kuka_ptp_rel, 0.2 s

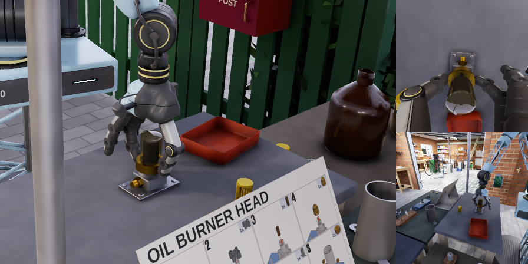R joints 21 26 49 136 -38 32 -137, 463 164 64, 0 0 -100, -97 -25 0, 54, tips 0 -41 176, 30 94 177, 0 36 178, -30 95 176. Torso joints 486. Camera 1458 -408 688, -74 51 -44, 54 84 7

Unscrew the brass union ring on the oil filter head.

PTP_REL {A1 2.65, A2 1.37, A3 3.49, A4 -0.01, A5 -3.17, A6 1.40, A7 -15.03}
GRIP(54.6)
SET_thumb({thumb_x 0.0, thumb_y -4.5, thumb_z 1.0})
SET_middle({middle_x 0.0, middle_y 7.0, middle_z 1.5})
SET_torso({t1 -1.1})
